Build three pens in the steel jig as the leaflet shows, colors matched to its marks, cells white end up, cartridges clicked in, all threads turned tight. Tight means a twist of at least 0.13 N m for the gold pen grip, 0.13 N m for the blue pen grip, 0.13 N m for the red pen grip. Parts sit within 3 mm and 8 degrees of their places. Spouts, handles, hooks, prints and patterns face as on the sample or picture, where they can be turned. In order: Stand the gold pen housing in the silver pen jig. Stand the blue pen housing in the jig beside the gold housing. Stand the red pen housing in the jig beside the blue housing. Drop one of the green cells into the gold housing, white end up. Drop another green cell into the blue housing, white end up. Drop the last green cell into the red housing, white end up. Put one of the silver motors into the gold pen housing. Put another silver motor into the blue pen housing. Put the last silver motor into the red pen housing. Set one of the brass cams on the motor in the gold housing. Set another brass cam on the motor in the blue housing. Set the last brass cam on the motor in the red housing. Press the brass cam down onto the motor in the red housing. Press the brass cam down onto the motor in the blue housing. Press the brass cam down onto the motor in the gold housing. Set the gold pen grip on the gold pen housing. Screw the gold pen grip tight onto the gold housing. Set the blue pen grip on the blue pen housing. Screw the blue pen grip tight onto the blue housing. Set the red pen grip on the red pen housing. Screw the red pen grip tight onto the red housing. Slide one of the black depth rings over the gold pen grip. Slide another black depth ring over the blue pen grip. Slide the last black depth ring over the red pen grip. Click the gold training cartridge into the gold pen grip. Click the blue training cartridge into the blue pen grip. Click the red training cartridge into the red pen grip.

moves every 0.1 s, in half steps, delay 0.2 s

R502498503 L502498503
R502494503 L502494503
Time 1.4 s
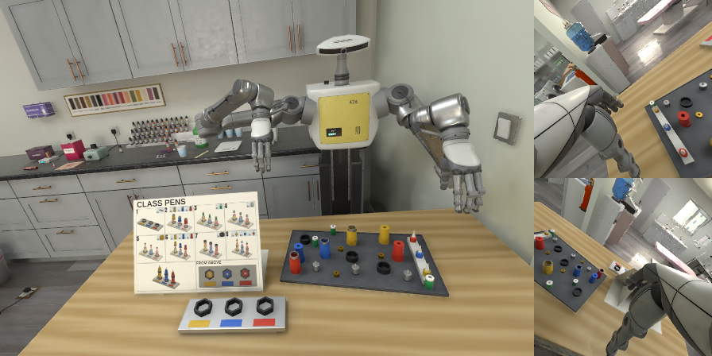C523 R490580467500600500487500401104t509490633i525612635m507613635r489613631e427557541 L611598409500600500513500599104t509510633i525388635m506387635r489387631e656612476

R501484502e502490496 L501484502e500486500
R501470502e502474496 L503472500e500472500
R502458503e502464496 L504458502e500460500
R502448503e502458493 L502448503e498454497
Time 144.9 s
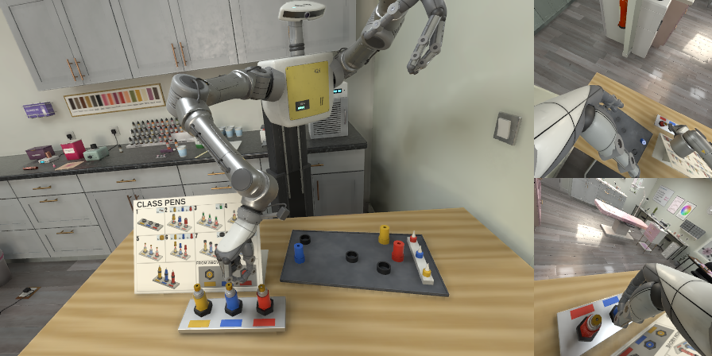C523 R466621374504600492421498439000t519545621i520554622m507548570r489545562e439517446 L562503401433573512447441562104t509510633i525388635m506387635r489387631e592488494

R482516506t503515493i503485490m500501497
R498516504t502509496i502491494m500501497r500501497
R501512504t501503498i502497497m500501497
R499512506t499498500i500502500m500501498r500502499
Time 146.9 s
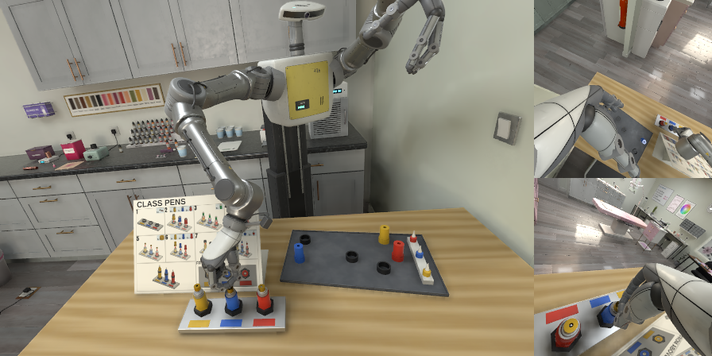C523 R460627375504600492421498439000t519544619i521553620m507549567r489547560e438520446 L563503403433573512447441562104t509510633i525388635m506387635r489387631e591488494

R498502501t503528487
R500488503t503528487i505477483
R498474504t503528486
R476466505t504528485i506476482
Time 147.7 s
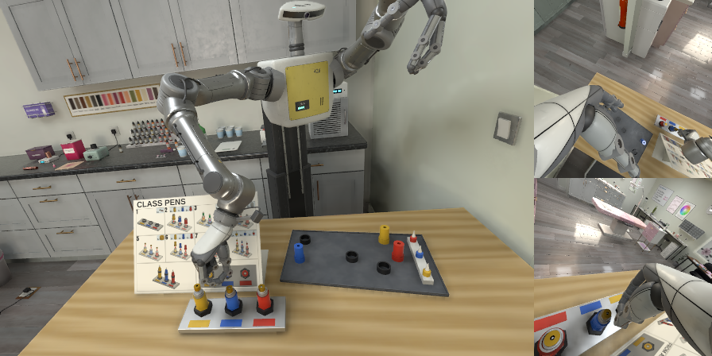C523 R454621375504600492421498439000t519544621i520553622m507549567r489547560e433516449 L563502402433573512447441562104t509510633i525388635m506387635r489387631e592488494

R501498502t505524488i505479485m500500498r500501498 L503502508
R488496504t504518491i504485489m500501497
R469494506t503512494i503490493r499501498
R446494506t501506497i501496497m500501497r499501498
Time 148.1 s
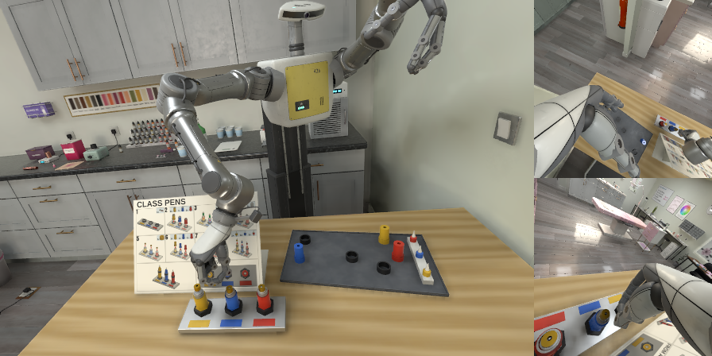C523 R453621375503600493421498439000t519544621i520553622m507550565r489548559e432516450 L563503401433573512447441561104t509510633i525388635m506387635r489387631e592488494

R432494506t500500499i501502500
R441504505t500499500i501503501m500499503r500500501
R462514503t500499500m500498506r501499504
R484516502m500498507r501498505
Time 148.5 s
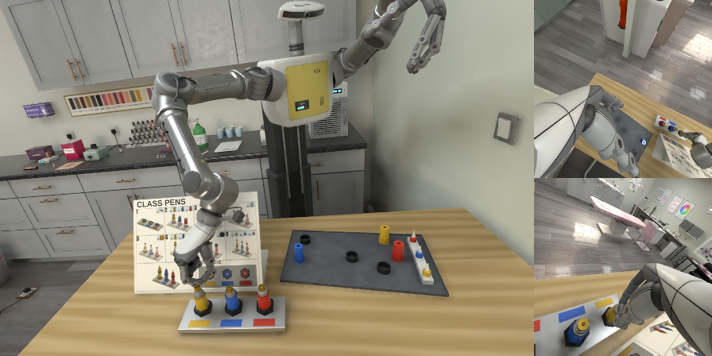C523 R441621375504600493421498439000t518542621i521556622m507550564r488547558e427515453 L562502402433573512447441562104t509510633i525388635m506387635r489387631e592488494

R497512502t502508497i501492495m500499506r500498505
R501510504t504519491i503482487
R502512506t506527486i505476482m499500500r499500500
R501516504m500500497r500501498
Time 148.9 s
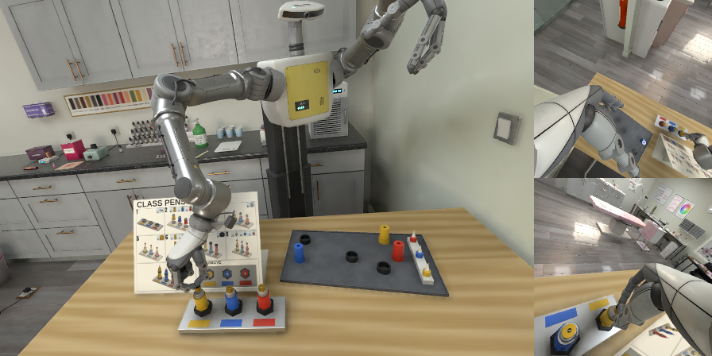C523 R439624375504600492421498439000t519544620i521554621m507548572r489545564e427516453 L563502401433573512447441562104t509510633i525388635m506387635r489387631e592488494

R501522504t505525488r500501497
R501530504500500500500t505526488m500501498
R502534503i505477484m500501498
R501538504
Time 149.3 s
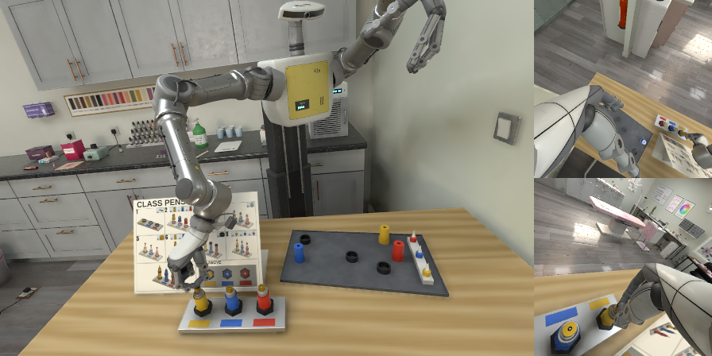C523 R439625375504600491421498439000t519544619i520554620m507548569r489546561e427517453 L563502402432573512447441562104t509510633i525388635m506387635r489387631e591488494

R501540504r500501499
Ri505476485
Rt503527489
R501522504t503527489
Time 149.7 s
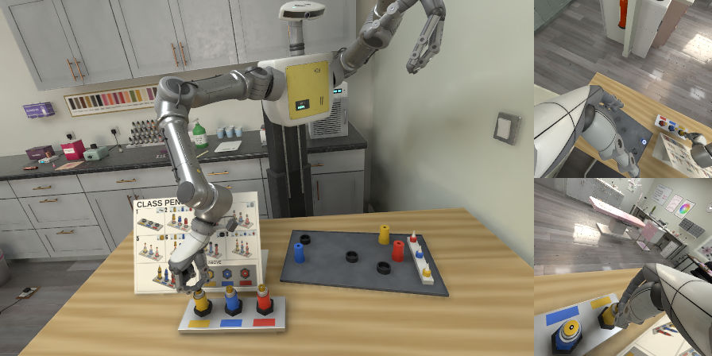C523 R439627375504600491421498439000t519544619i521553620m507549568r489547560e428519452 L563502403432573512447441562104t509510633i525388635m506387635r489387631e591488494

R500514503t503528488i505476484
R500506503t503527488
R500498503t503527487
R501484504504500502500t503527487
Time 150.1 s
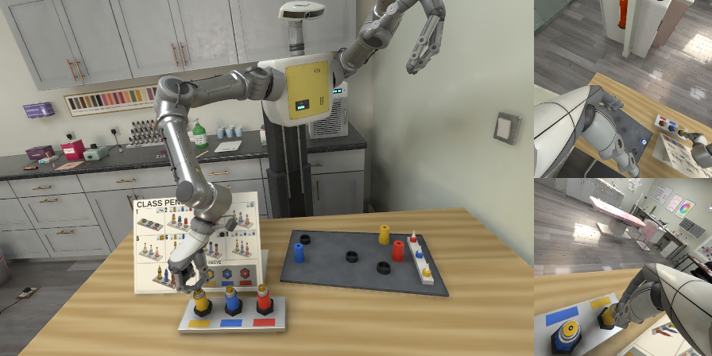C523 R439626375504600492421498439000t519544620i521553621m507549568r489547560e428518453 L563503402433573512447441562104t509510633i525388635m506387635r489387631e591488494

R501466504507500502500t503528486
R504454505509500506500t504528486i506475481
R504454505510500507500t503528485
R504468505509500506500t503527485
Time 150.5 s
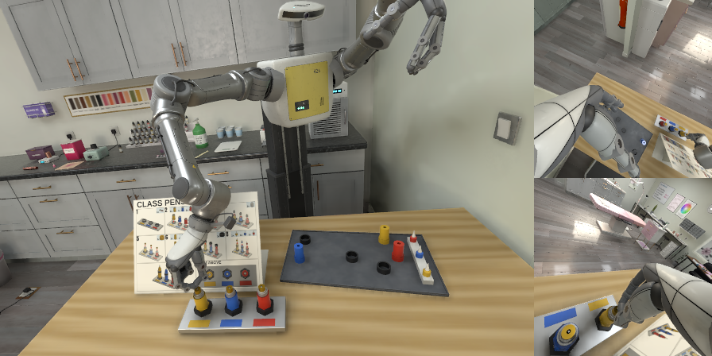C523 R439620375501600497421499439000t519545621i520554623m507549568r489547560e427515453 L563502401433573512447441562104t509510633i525388635m506387635r489387631e592488494

R501486502t503527485
Rt503527485
Rt503528485
Rt505523488i505478484m500501498r500501498
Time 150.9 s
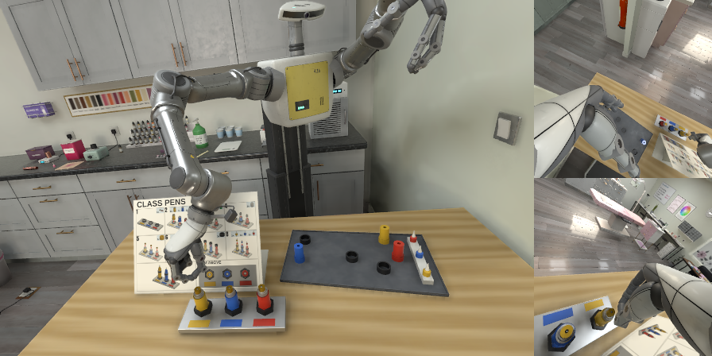C523 R439618375500600500421500439000t519545621i520554623m507549567r489547560e427514453 L563502401433573512447441562104t509510633i525388635m506387635r489387631e592488494

Rt504517491i504483488m500501497
Rt503514493i503486491m500500498
Rt501505502i501500503m500496506
Rt496483513i498523514m498499536r500499502
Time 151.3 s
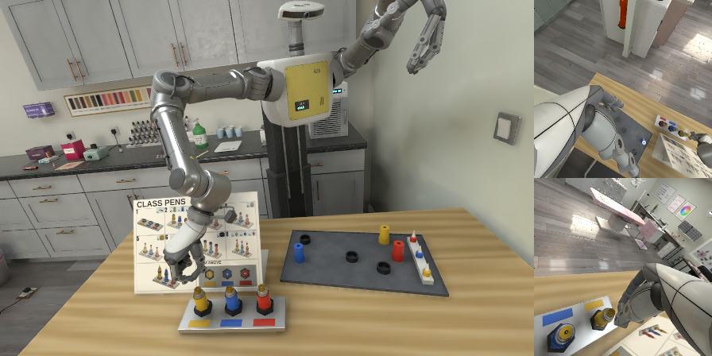C523 R439618375500600500421500439000t519544621i520554623m507549565r489547559e427513453 L563502401433573512447441562104t509510633i525388635m506387635r489387631e592488494

Rt492458514i503551513m498525561r500497506
Rt491452508i504549507m500565559r501496510
Rt494464499i503531499m501562533r500499508
Rt497481496i504515496r500499506
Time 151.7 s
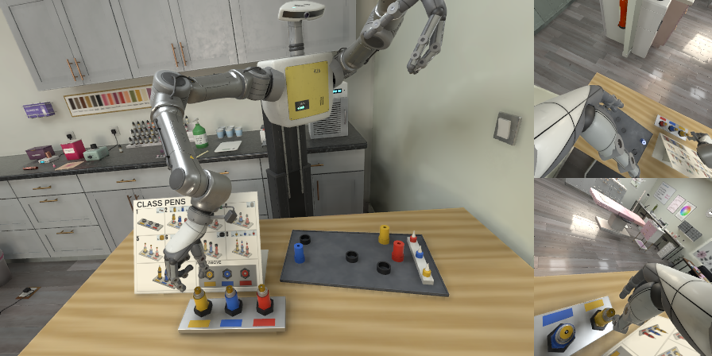C523 R439618375500600500421500439062t511508637i522600638m505572628r489544565e427514453 L563502401433573512447441562104t509510633i525388635m506387635r489387631e592488494

Rt499491497i503507498m501513499r500500504
hold
R505492504t501504501i501500500m500497500r500500501
R514482505t501508501i500494501m500492500
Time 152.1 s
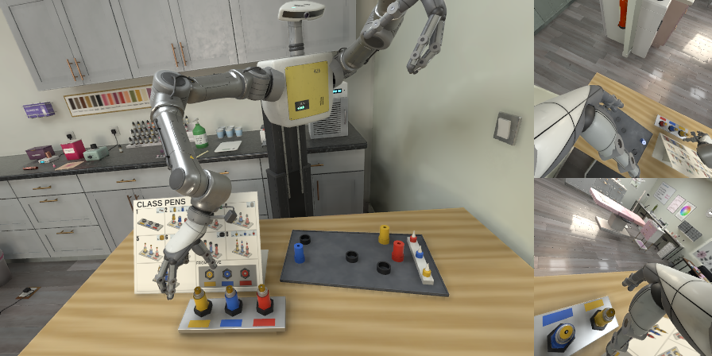C523 R439618375500600500421500439104t509490633i526613635m507611635r489544571e427513453 L563502401433573512447441562104t509510633i525388635m506387635r489387631e592488494

R532474509500498500500t502511501i500490501m500489500
R564478514500494500500t502511500i500490500m500489500
R589486518500490500500t502511500i500490500m500489500
R603498520500488500500t502511500i500489500m500489500e543504470
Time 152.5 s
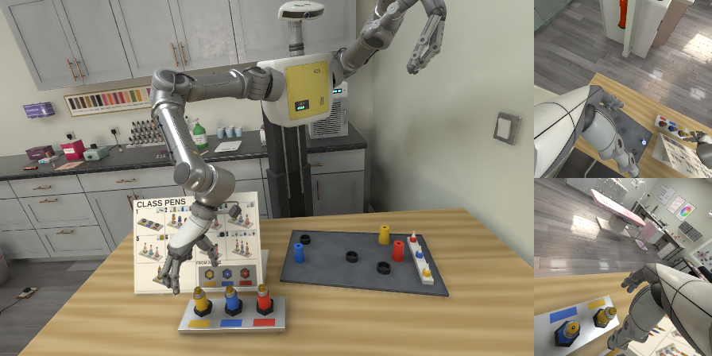C523 R446614376500600500422500437084t511501634i526603636m507600635r489544571e428512453 L562502401433573512447441562104t509510633i525388635m506387635r489387631e592488494

R607504522500490500500t502511500i500489500m500489500
R609504525500490500500t502511500i500490500m500490500
R607504529500488500500t501504500i500490500m500495500
R604506534500488500500t500503500i500495500m500496500
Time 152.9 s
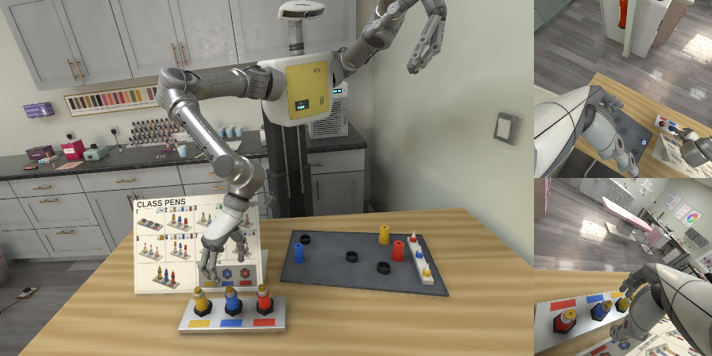C523 R468614380500600500427500431057t513515634i526589636m507586635r489544571e436512448 L563503401433573512447441561104t509510633i525388635m506387635r489387631e592488494

R605506539500488500500t500503500i500496500
R604504541500488500500t500506499i500496499m500496499r500500499
R603504543502490499500t500499500i500499500m500499500r500499500
R601506544502490499500t500500501i500499500r500499500e566512475
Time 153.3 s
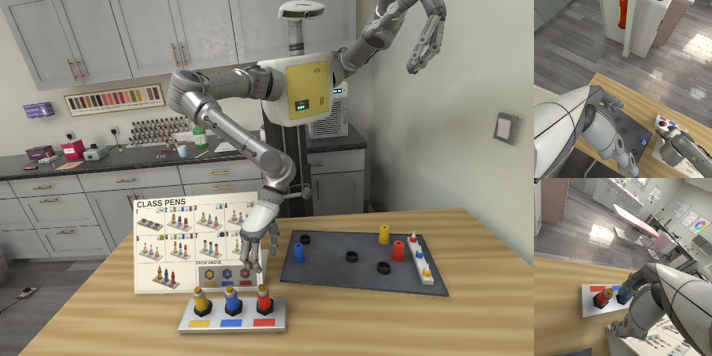C523 R493616388500600500434499425045t514520633i526581635m507581635r489544571e446514442 L563502401433573512447441562104t509510633i525388635m506387635r489387631e592488494

R601506547500488500500r500500501e567512476
R599504548500488500500t500501500
R599504551500488500500
R599504551500488500500
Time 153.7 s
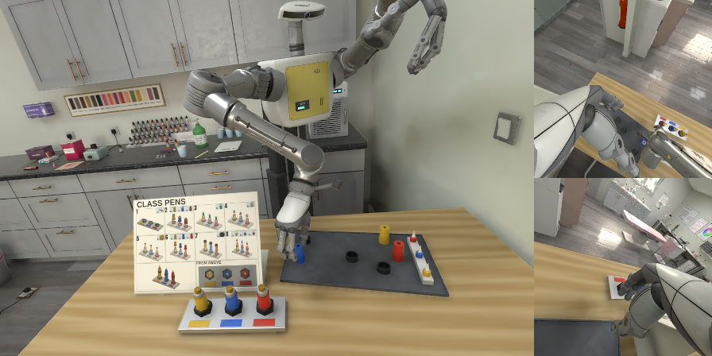C523 R511618396500600500440500420046t513519634i526582636m507582635r489543572e459517438 L563502401433573512447441562104t509510633i525388635m506387635r489387631e591488494

R600506552500490500500
R598506553500490500500r500500499
R597506552500488500500
R597504552500488500500
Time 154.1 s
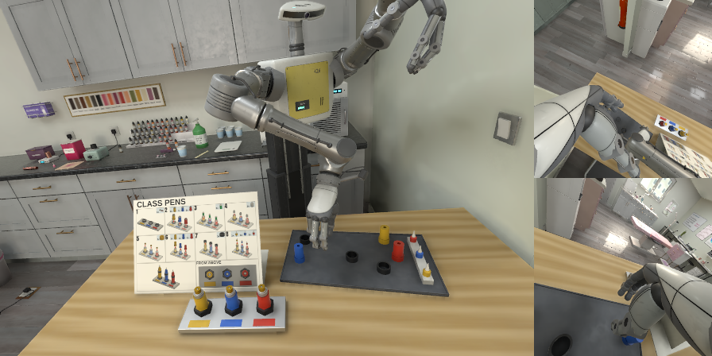C523 R532619406500600500446500416046t513520634i526582636m507582635r489543572e474521435 L563502401433573512447441562104t509510633i525388635m506387635r489387631e591488494

R597504552502488499500
R598504553502488499500
R596506553499490498500
R596506553499490498500
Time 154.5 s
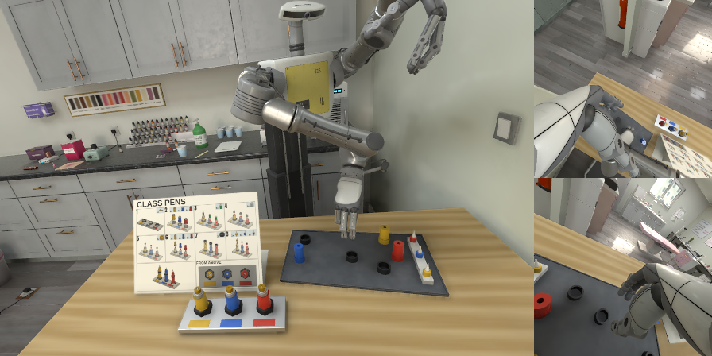C523 R553621417500600500454500411046t513520634i526581636m507582635r489543571e491525435 L563502401433573512447441562104t509510633i525388635m506387635r489387631e591488494

R594510551500490500500
R586516547500488500500
R570520540500490500500
R544522525
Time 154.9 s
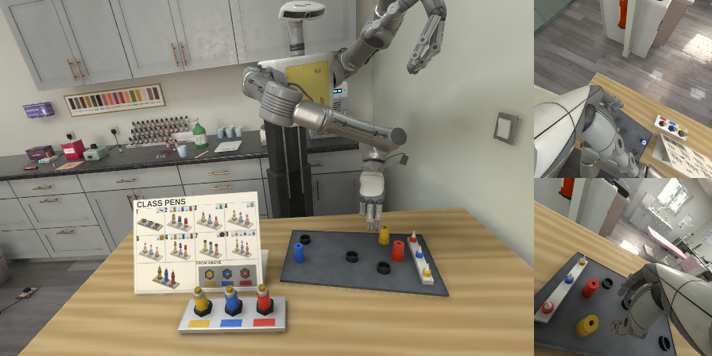C523 R572623427500600500461500408046t513520634i526581636m507582635r489543571e509530438 L563502402433573512447441562104t509510633i525388635m506387635r489387631e591488494

R521520514
R505512506499500498500
hold
hold
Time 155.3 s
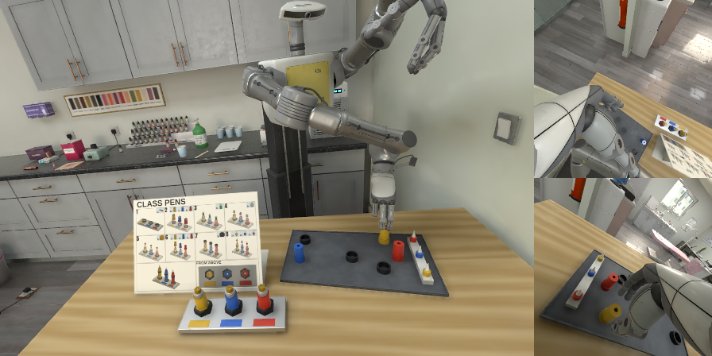C523 R578628430500600500463500407046t513520634i526581636m507582635r489543571e515533440 L563502401433573512447441562104t509510633i525388635m506387635r489387631e591488494

hold
R501514502t500502500i500497500m500497500
R500532500t501505500i500495500m500495500
R498538501i500495500m500495500
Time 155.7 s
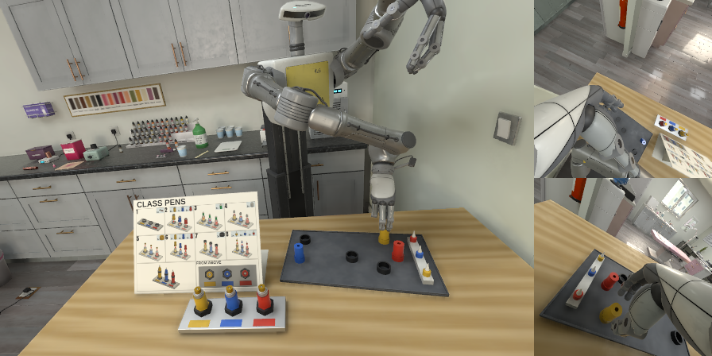C523 R578630430500600500463500407044t514520634i526580636m507580635r489543571e515534440 L563502402433573512447441562104t509510633i525388635m506387635r489387631e591488494

R498530501t501504500i500495500m500495500
R500520503t501503500i500495500m500495500
R501510504t501503500i500495500m500495500
R501502504t501503500i500495500m500495500
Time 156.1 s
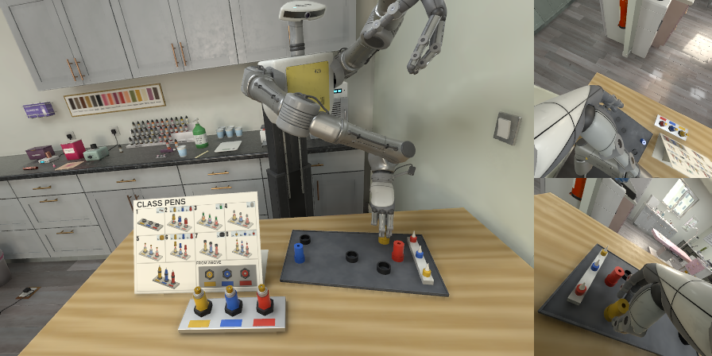C523 R578636430500600500463500407033t514525634i526574636m507574635r489543571e516538442 L563503401433573512447441562104t509510633i525388635m506387635r489387631e591488494

Rt501503500i500495500m500495500
Rt501503500i500494500m500495500
Rt501504500i500494500m500495500
Rt500499500i500496500m500499500
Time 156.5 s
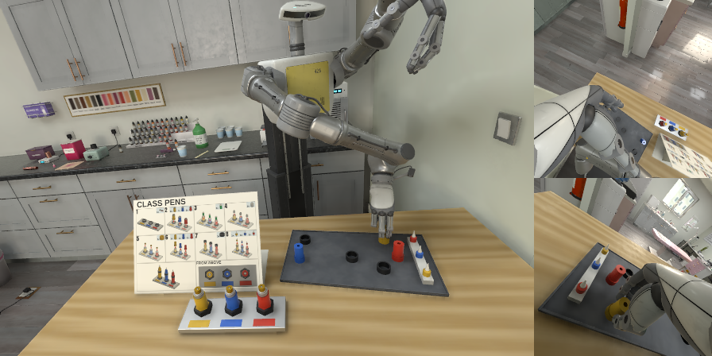C523 R578636430500600500463500407024t515528634i526568636m507568636r489543571e516539442 L563502402433573512447441562104t509510633i525388635m506387635r489387631e591488494

Rt501508498i499497498m500497498r500500499
Rt501517496i498494497m500494497r500500497
Rt502520495i498493497m500493497r500500497
Rt501514496i499493498m500494497r500500497
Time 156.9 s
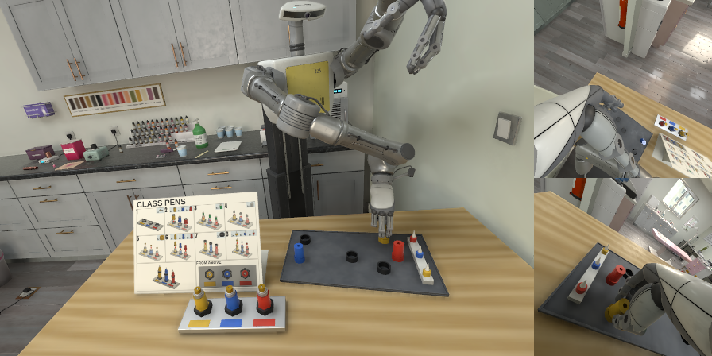C523 R578636430500600500463500407021t515530634i525566635m507567635r489543569e516539442 L563503401433573512447441562104t509510633i525388635m506387635r489387631e591488494

Rt501513496r500500497
Rt501514496m499493497r500500497
R500496503t501514497r500501497
R498486501t501515496r500501497
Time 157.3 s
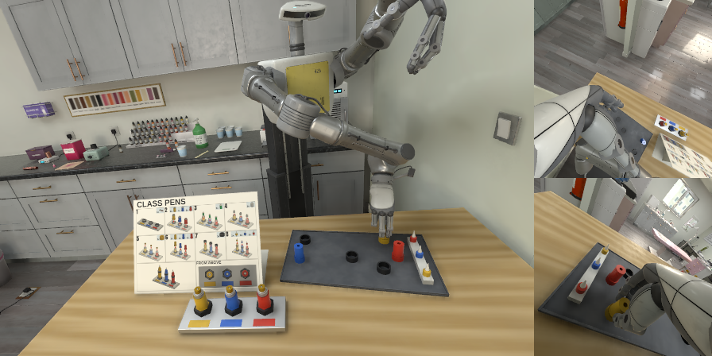C523 R578636430500600500463500407021t515530634i526566635m507567635r489543566e516539442 L563502401433573512447441562104t509510633i525388635m506387635r489387631e591488494

R494474499t501515496i499492498r500501497
R477466490t501516496r500501497
R454466479t501516495i498492497
R429468466t501516495m500492497r500501498
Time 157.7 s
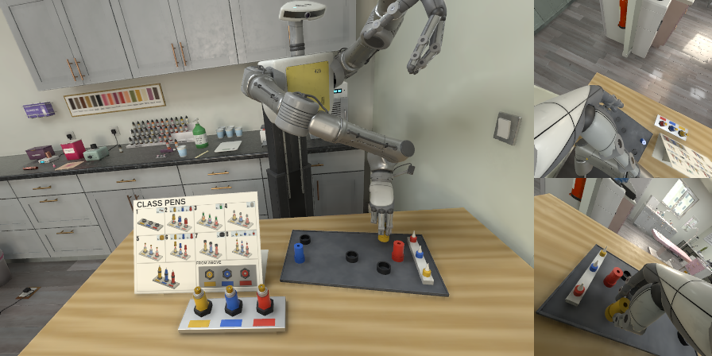C523 R576632429500600500463500407020t515530634i526566636m506567635r489545562e513536440 L563502401433573512447441562104t509510633i525388635m506387635r489387631e591488494

R412470457t501517495i498491497r500502499
R401474449t501519495i499490497m500491497
R401476449t501519495
R400478451t501519494
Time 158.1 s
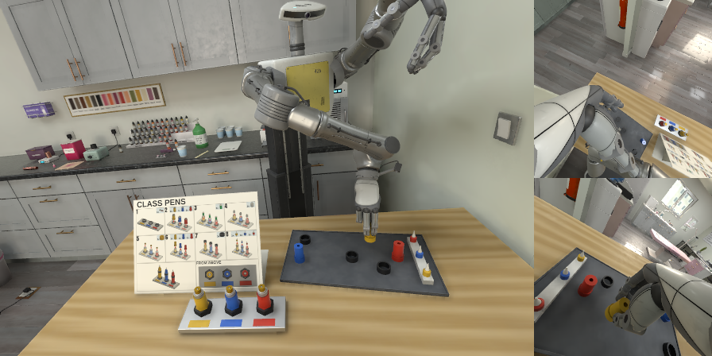C523 R559626420500600500463500407020t515530634i526566635m507567635r489547560e497528435 L563502401433573512447441562104t509510633i525388635m506387635r489387631e591488494

R401476449500502500500t501519494
R400478451t501519494
R400478451t501519495m499490496
R398478452t501519495
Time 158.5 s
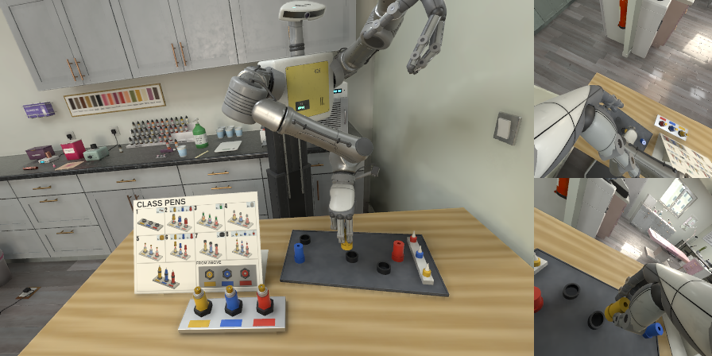C523 R537622408501600500462500407020t515531634i526566635m507567635r489547560e476521435 L563502401433573512447441562104t509510633i525388635m506387635r489387631e591488494

R398476452500502503500t501519494
R398476455t501519494m500491496
R399476456500502500500t501519494
R397476457t501519494
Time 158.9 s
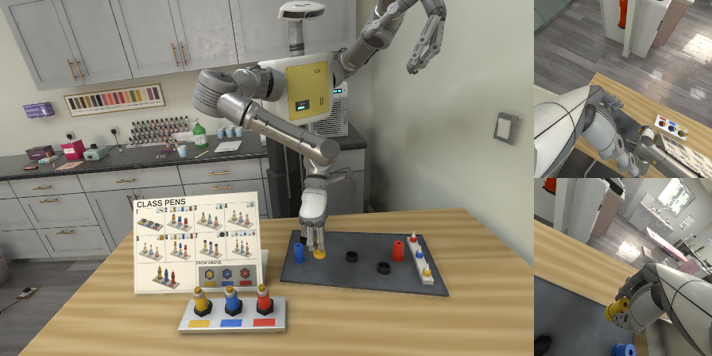C523 R516618398500600500462500408020t515531634i526566635m506567635r489547560e458515438 L563502401433573512447441562104t509510633i525388635m506387635r489387631e591488494

R396476459t500519494
R395476461t500519494
R394476463t500519494 L501500512
R395476467t500519494e444482532
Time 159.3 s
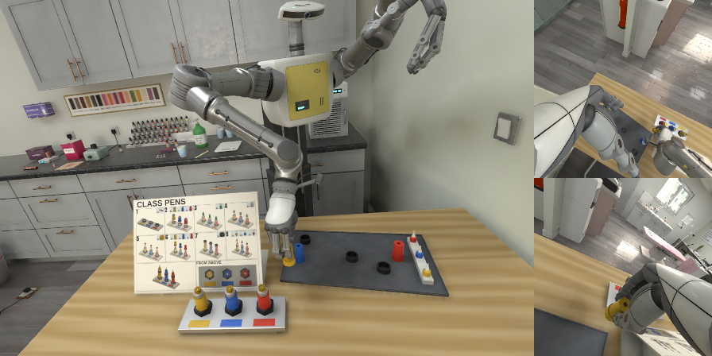C523 R494614388500600500461500408020t515531634i526566635m507567635r489547560e442510445 L563502401433573512447441562104t509510633i525388635m506387635r489387631e591488494

R393476471t500519494e450480533
R391476475497502500500t500519494
R390476478t500519494
R389480479t500519494
